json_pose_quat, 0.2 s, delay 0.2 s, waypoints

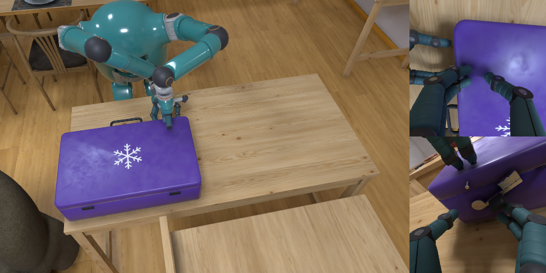R 494 123 73, 92 12 -37, -1 -95 -32, 67, tips 0 -42 145, 12 42 146, -12 41 147. L 567 117 146, 1 -1 -100, 100 0 1, 21, tips 0 20 146, 12 -18 146, -12 -18 146. Base. Camera 1386 76 1097, -60 14 -79, 21 98 1
{"right": {"position": [0.494, 0.123, 0.073], "rotation": [0.133, -0.823, 0.093, -0.545], "gripper": 0.067, "thumb": [0.000, -0.042, 0.145], "index": [0.012, 0.042, 0.146], "middle": [-0.012, 0.041, 0.147]}, "left": {"position": [0.567, 0.117, 0.146], "rotation": [0.006, 0.708, 0.706, 0.000], "gripper": 0.021, "thumb": [0.000, 0.020, 0.146], "index": [0.012, -0.018, 0.146], "middle": [-0.012, -0.018, 0.146]}, "base": [0.000, 0.000, 0.000]}

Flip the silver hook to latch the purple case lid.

{"right": {"position": [0.493, 0.124, 0.079], "rotation": [0.094, -0.826, 0.030, -0.554], "gripper": 0.066, "index": [0.012, 0.039, 0.146]}, "left": {"position": [0.568, 0.117, 0.137], "rotation": [0.010, 0.709, 0.705, 0.004], "gripper": 0.023, "thumb": [0.000, 0.019, 0.146], "index": [0.012, -0.021, 0.148], "middle": [-0.012, -0.020, 0.147]}, "base": [0.001, 0.000, 0.000]}
